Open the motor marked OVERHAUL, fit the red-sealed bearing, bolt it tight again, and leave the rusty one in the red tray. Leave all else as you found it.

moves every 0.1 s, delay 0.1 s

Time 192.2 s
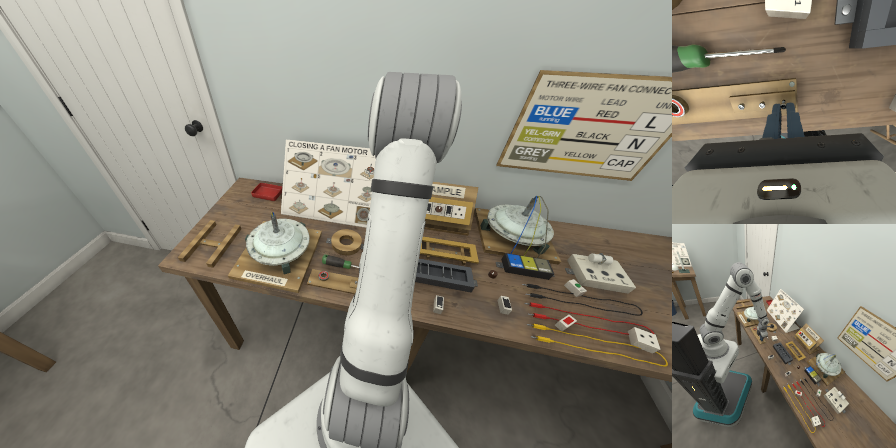C542 R530672368500600500597500478008e523529331 E465543

R500505500
R500505500
hold
R500500500
hold
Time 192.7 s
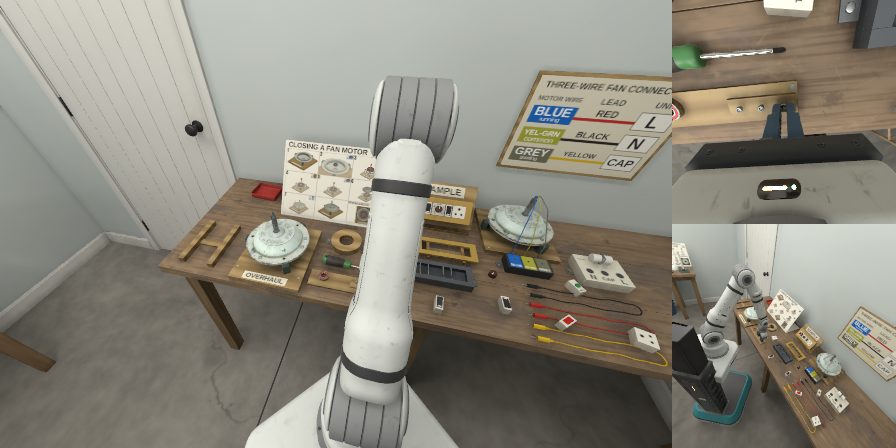C542 R530674369500600500597500478008e523530333 E465543

hold
hold
hold
hold
R500500500500500500510
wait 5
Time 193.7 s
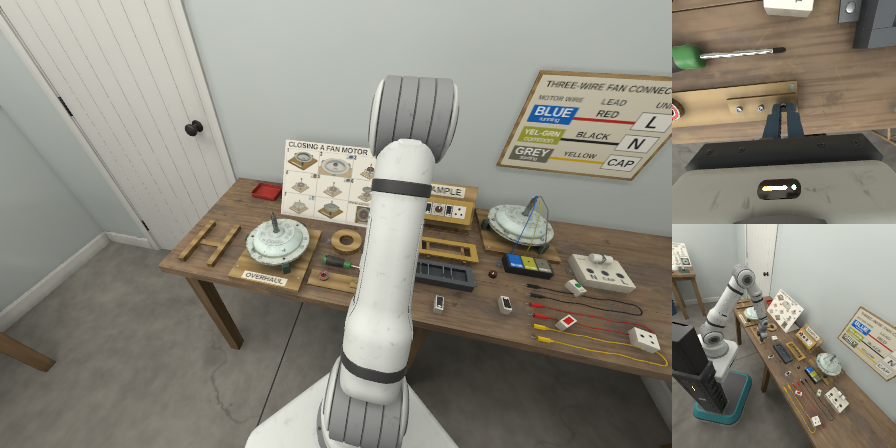C542 R530674368500600500597500478012e523530332 E465543

hold
hold
R499484502500502500500
R495469507500503500500
R484466522
R472474539500500500500
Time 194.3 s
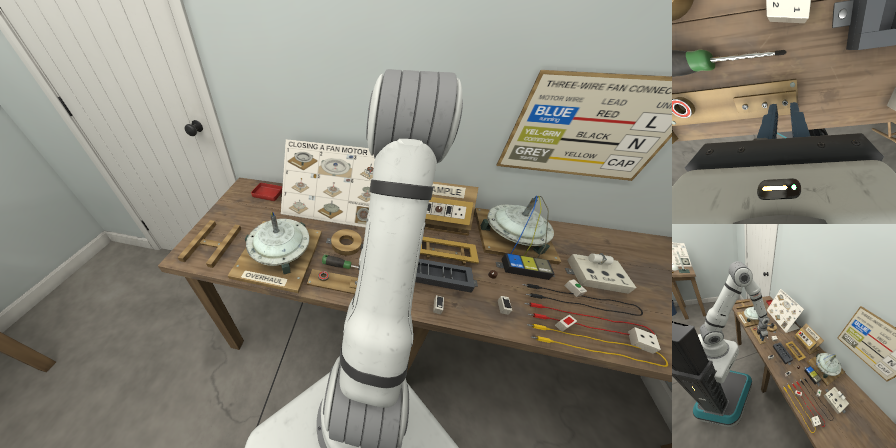C542 R529668370500600500597500475018e521527327 E465543

R465482550500499500500
R463487552500498500500
R463489553500497501500
R462490554
R462490554500498501500
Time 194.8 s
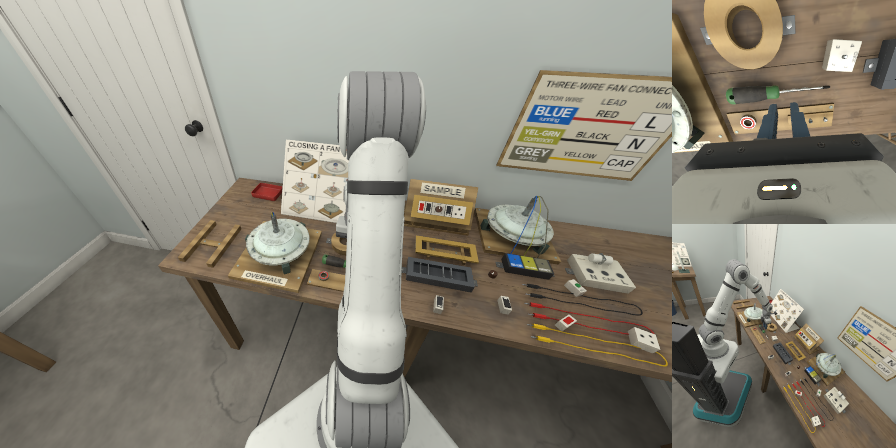C542 R511658394500600500597500478018e512529332 E465543

R462490553501498500500
R462491552501498500500
R460492550500498501495
R455496546498498501500
R449500540496499501491
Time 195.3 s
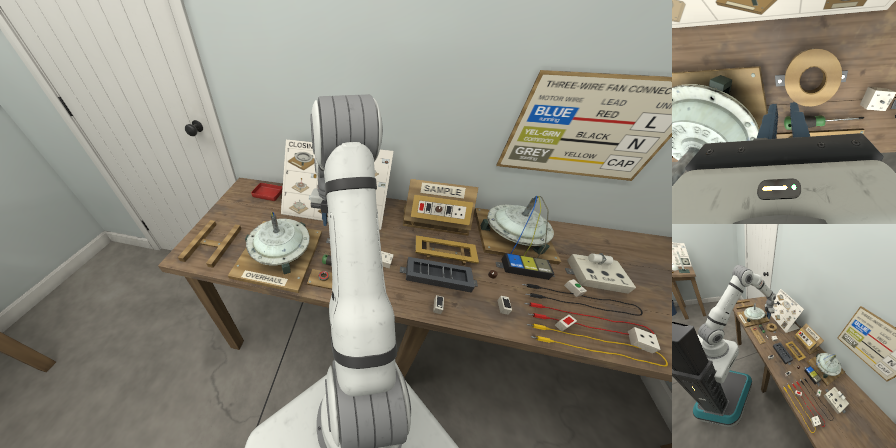C542 R490653421500600499598500481017e502540346 E465543

R444505533494499502500
R443509528493499502494
R446513524494500502500
R452517520495500502500
R470521511497500502500
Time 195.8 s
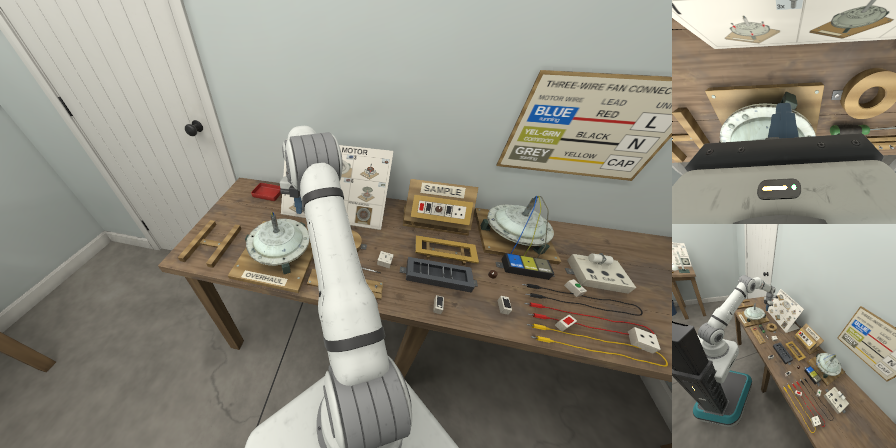C542 R461656437499599488598499483000e488562362 E465543

R489522502499500501500
R500514499
R501505499
hold
hold
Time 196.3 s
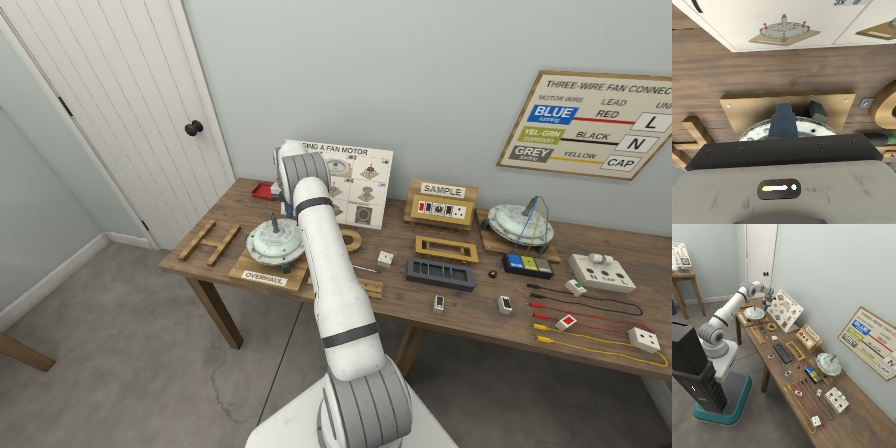C542 R453664439497599485598500483000e484573366 E465543

hold
hold
R500499499
R499499496
R499499494
R499500494
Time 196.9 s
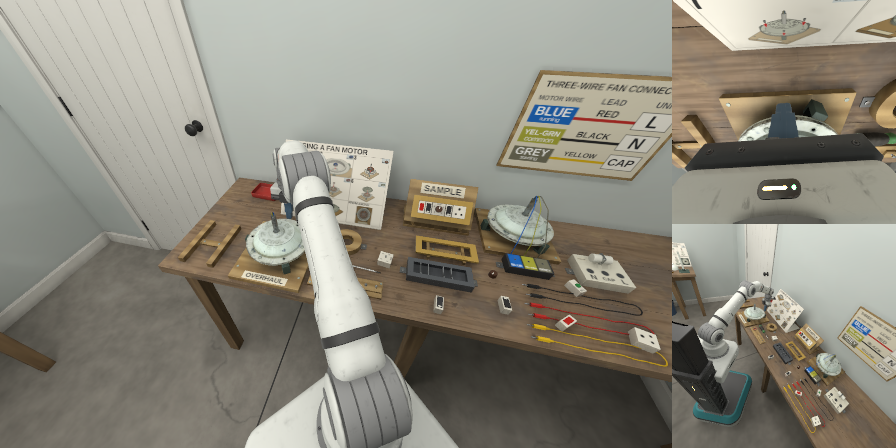C542 R452664438497599485598500483000e484572366 E465543

R499500494
R499500494
R500500500
hold
R500500501
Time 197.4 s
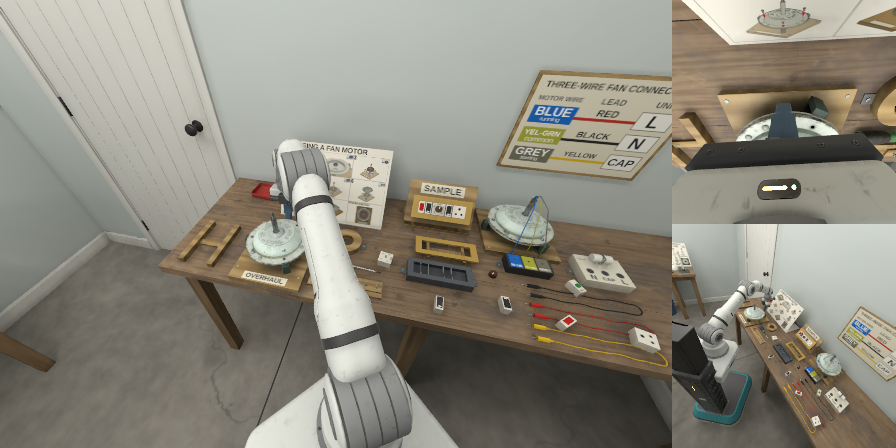C542 R452664437497599486598500483000e483570365 E465543

hold
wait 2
R500500499
R500500498
R500499497
R500498497
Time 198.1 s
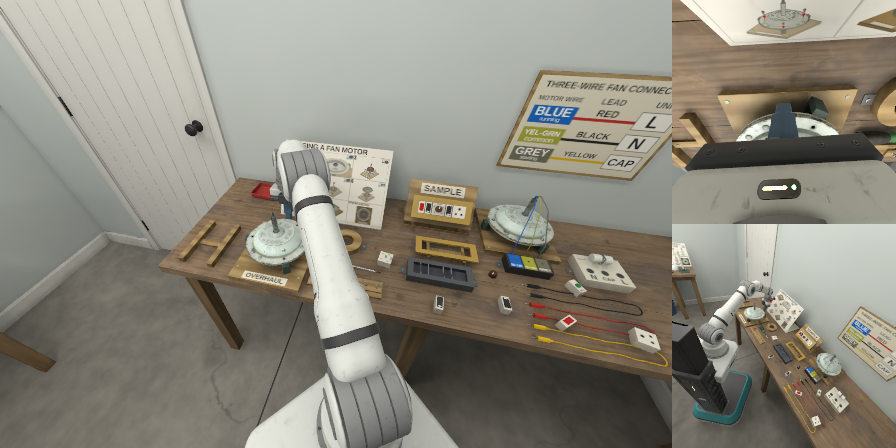C542 R452664437497599486598500483000e483570365 E465543

R499497498
hold
hold
R500501499
hold
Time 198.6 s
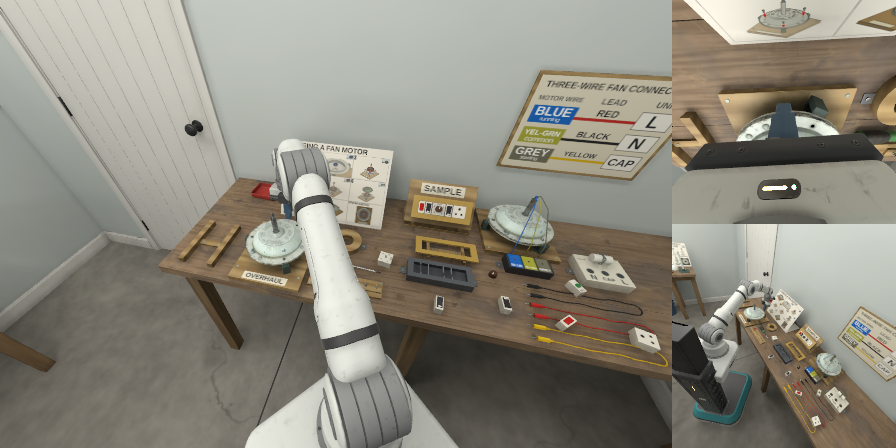C542 R452663437497599486598500483000e483569364 E465543

hold
hold
R501485502500499500500
R504471503501496500510
R511468498505484500507
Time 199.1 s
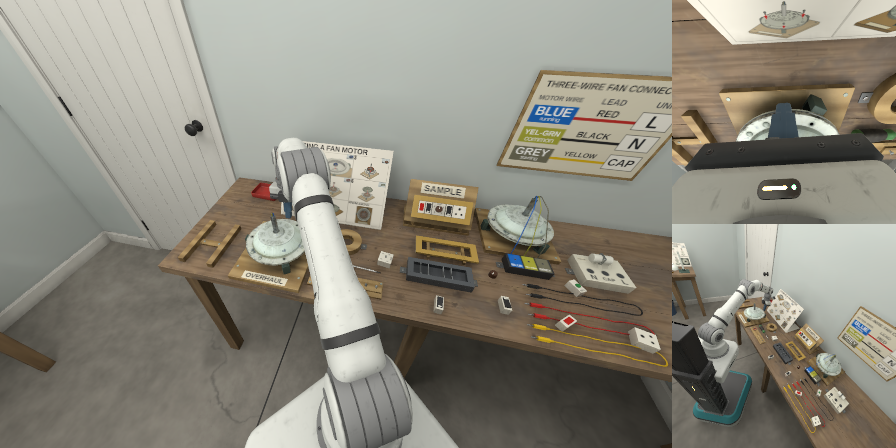C542 R452660438498599486599500484000e484569364 E465543

R518477490508470500509
R521484483509463499500
R523489479509461498506
R522491476509460497500
R521492473508460496504
